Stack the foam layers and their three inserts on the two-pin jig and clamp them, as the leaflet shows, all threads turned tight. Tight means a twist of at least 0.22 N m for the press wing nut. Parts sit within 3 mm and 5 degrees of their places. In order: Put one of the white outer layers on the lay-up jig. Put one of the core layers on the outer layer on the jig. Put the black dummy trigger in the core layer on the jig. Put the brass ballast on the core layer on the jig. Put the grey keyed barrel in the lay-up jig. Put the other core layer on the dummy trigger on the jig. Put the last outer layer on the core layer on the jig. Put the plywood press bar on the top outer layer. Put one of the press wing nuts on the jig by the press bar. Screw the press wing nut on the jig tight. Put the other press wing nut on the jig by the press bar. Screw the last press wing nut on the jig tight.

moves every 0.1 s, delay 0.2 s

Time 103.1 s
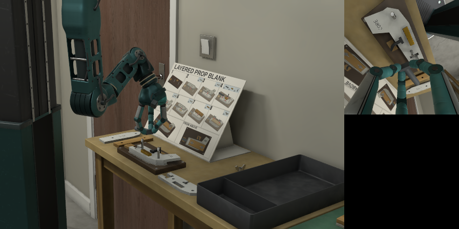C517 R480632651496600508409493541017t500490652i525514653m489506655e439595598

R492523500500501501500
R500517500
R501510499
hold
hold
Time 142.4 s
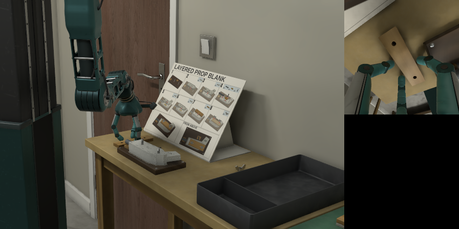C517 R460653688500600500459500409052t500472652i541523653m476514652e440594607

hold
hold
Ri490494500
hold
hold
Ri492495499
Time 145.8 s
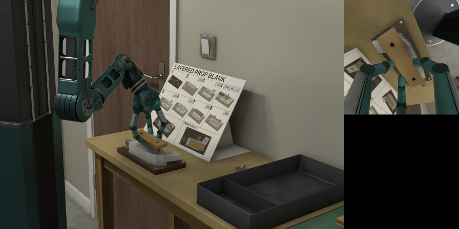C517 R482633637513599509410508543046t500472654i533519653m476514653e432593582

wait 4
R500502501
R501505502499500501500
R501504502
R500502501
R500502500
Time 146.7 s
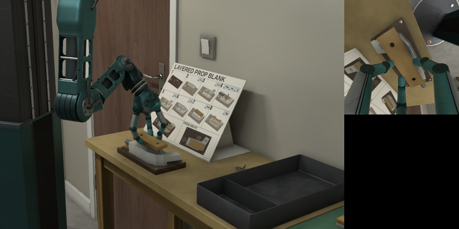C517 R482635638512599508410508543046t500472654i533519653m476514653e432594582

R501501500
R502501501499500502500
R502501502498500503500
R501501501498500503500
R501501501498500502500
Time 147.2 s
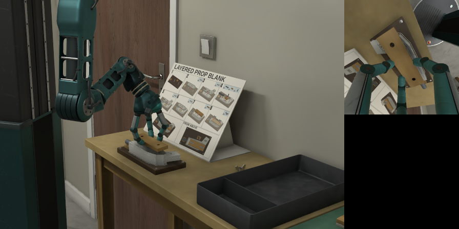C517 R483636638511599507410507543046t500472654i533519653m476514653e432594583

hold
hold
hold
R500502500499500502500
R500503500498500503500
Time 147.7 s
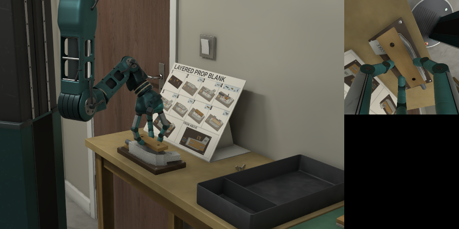C517 R483636638508600504410505542046t500472654i533519653m476514653e433594586

R500504500
R500504500499500501500
R499504499
R500503500500500501500
R500503500499500502500
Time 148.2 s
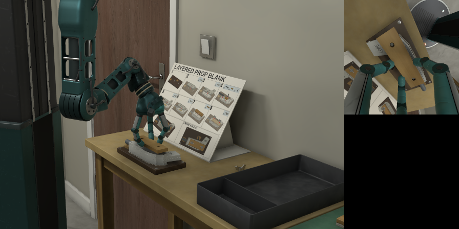C517 R483638638504600502409503542046t500472654i533519653m476514653e434594587

R501504501498500503500
R501506501497500504500
R501507501498500503500
hold
R501503500
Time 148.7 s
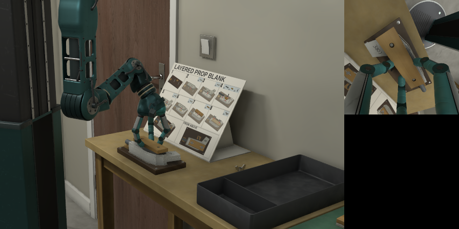C517 R483639638500600500409500542045t500472654i533519653m476514653e435594590

hold
R501503500499500500500
R500501500
Rt500500498i496498500m500500499
Rt500500497i494497499m500500498
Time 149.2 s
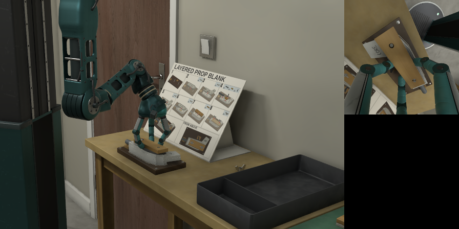C517 R483640638499600499409500542045t500473654i533519653m476514653e435595590

R501500499502500501500t500501496i491495499
R501499498503500502500t500501497i488493497m500500498
R501499499t500502499i485491496m501499499
R501500501t500502501m502499500
hold
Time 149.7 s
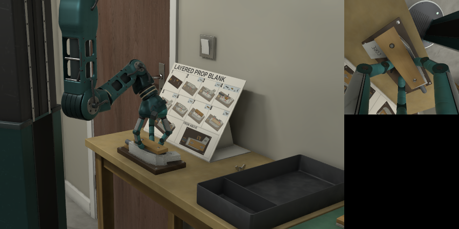C517 R483640638498600501409497542046t500472650i534519653m476514652e435594590

R500500502
R499500501
hold
R500500500
R500501499
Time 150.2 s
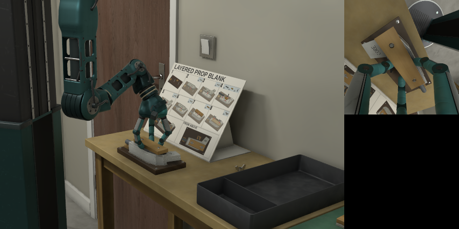C517 R483640638497600501409497542046t500472652i533519653m476514652e435594590

R501501499
hold
R501500500t500501501i496498499m501499501
R501500501i494496498
R500501501t500502502i492495497m502499501
R499503500500499501500i489494496m503498500
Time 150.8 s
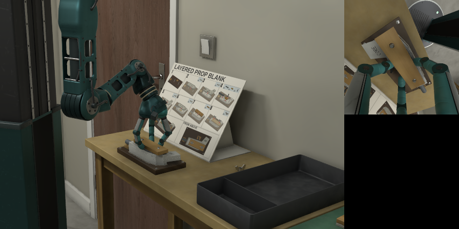C517 R483640638497600501409497542046t500472652i533519653m475514652e435594590

R499504500i487493496m504498499
R499505500500500501500t500502499i485491496m504498498
hold
hold
R500505500
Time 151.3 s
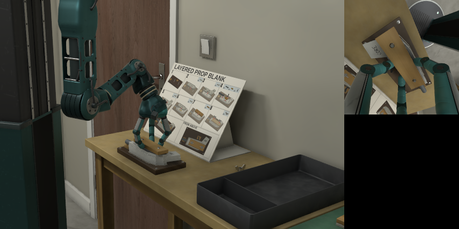C517 R483640638498600501409498542045t500473654i533519653m476514653e435594590

hold
Rt500499500i497499500m500500499
Rt500499500i499499500m500500499
R499503500i501500500m499500500
R499502500t500498501
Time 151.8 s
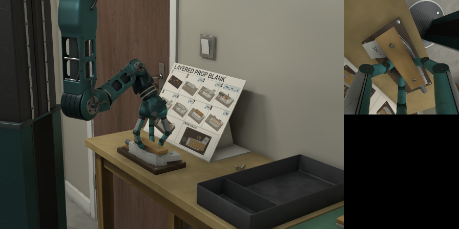C517 R483640638498600501409498542046t500473653i534519653m476514653e435594590

R499500500t500497501i501500500m498501501
R499495500t500496500i501501499m497501500
R500491500t500491500i504502499m493504500
R500487500t500487500i508505500m489506500
R500486500t500484500i512507500m486508500
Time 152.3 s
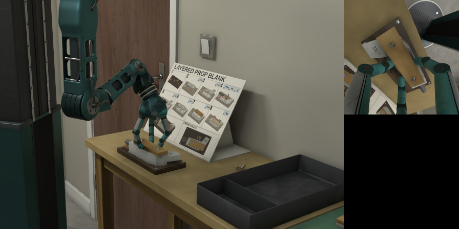C517 R483640638497600501409497542051t500470653i536521653m474515653e435595590

R500489500i508505500
R500493500i503502500
R500496500i499499500
Ri497498500
Ri496498500
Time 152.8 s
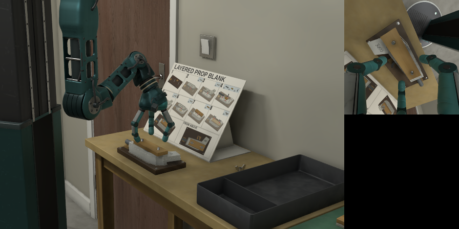C517 R483634638497600501409497542081t500453652i546527653m460523653e436595591

Ri496498500
R501499500t500503500i498499500m503499500
R506493499500502500500t500508500i494497500m507496500
R514487497500504500500t500512500i490494500m511494500
R528489494500508499500t500512500i489494500m511494500
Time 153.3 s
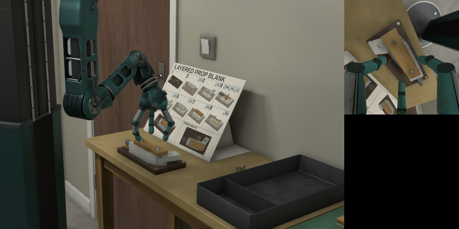C517 R483633638497600501409497542079t500453652i542524653m459523653e436595591

R540494491500511499500t500512500i489494500m511494500
R545498490500513500500t500512500i489493500m511494500
R546499490499513499500t500512500i488493500m511494500
R546500490499513499500t500505500i489494500m505497500
R545500490499513499500t500505500i494497499m505497499
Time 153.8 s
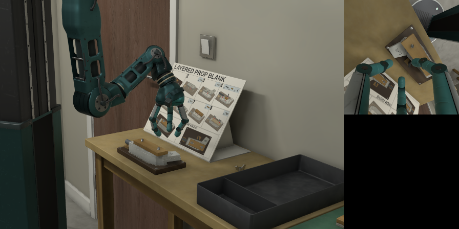C517 R499629634497600502417496556045t500470653i529517653m474515653e443594600

R545500490499513499500t500503499i496498498m504498498
R545499490499513498500t500509497i491495495m511494495
R545500490499513498500t500502499i497498499m502499499
R545500491499513499500t500505498i493496497m506497497
R545501491500513499500t500496502i504502503m496503503
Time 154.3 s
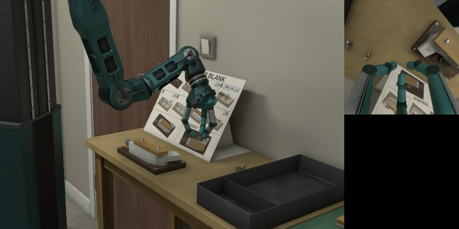C517 R525629629498600501434498575023t500480652i517510651m483510651e460590608

R544504490500513499500
R540514491499511499500
R533524493499509499500i502501501
R520530496500506499500
R509529498500503499500
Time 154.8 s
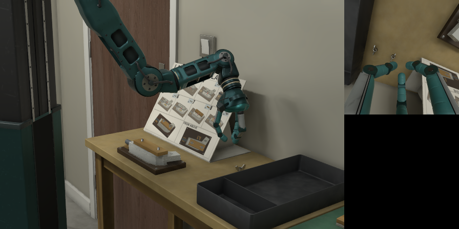C517 R549632623499600500453499588024t500479652i517510653m483510652e481581613

R503521499
R501511500
R499505501
hold
hold
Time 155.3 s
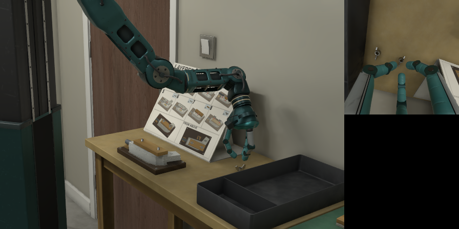C517 R555644622500600500459500591024t500479653i518510653m482510653e487576614

hold
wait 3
R500509499500501500500
R500518498
R500520499500501500500
R500516500
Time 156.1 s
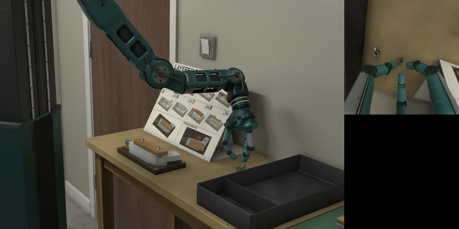C517 R555646622500600500459500591024t500479653i518510653m482510653e487576614

R500510500
R500506500
R500503500
hold
hold
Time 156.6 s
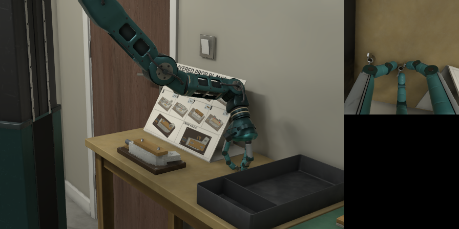C517 R554654622500600500460500592024t500479653i518510653m482510653e490574615

Rt500505500i495497500m505497500
hold
Rt500505500
Rt500505500i495497500m505497500
Rt500501500i495497500m505497500
Ri495497500m501499500
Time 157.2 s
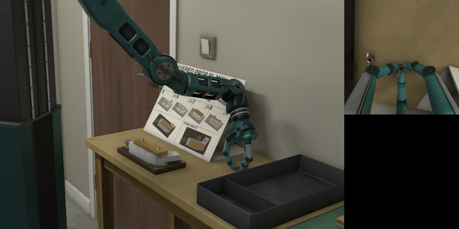C517 R555654622500600500460500592015t500483653i514508653m486508653e490574615

Ri494496499m500500499
Rt500503499i498499499m502499499
Rt500506498i495497497m507496497
Rt500508496i493496495m511494495
Rt500507497i494497496m509495496
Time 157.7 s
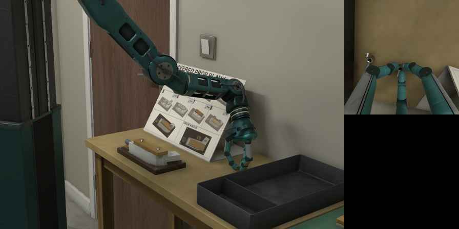C517 R554654622500600500460500592011t500483653i510506653m488507653e490574615

Ri494497497
hold
Rm508495496
Rm508495496
R500494500t500507497m508494496
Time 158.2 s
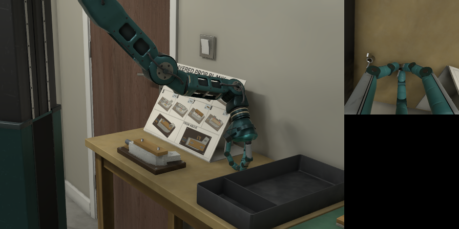C517 R555654622500600500460500592009t500484653i509505653m489506653e490574615

R500483500m508494496
R499469500
R495457501500498500500
R486453504500495500500m508494495
R474456507500491500500m508494495
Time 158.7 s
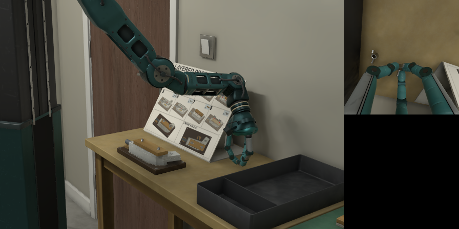C517 R555646622500600500460500592009t500484653i509505653m489506653e487576614

R463468510500486501500m508494495
R454484513499483501500m507494496
R449495514499481501500m507494496
R448499514500481501500m507494496
R448500514500481501500m507494496
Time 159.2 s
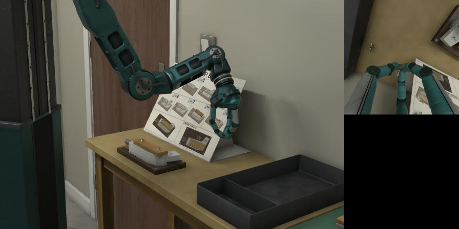C517 R539627626501600500443500582009t500484653i509505653m490506653e471586612

R449501514500481501500m507493495
R449501514500481501500m507493495
R449501514500481501500m507493495
R449501514501481501500m507493496
R449500514501481501500m507493496
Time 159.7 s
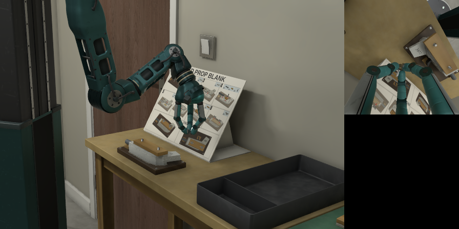C517 R511627634501600499417501556009t500484653i509505653m490506653e449593604

R449501514500481501500m507493496
R450503514500481501500m507493495
R457508512501484501500i495497497m507493495
R470515509501489501500m507493495
R484517506501494501500m507493496
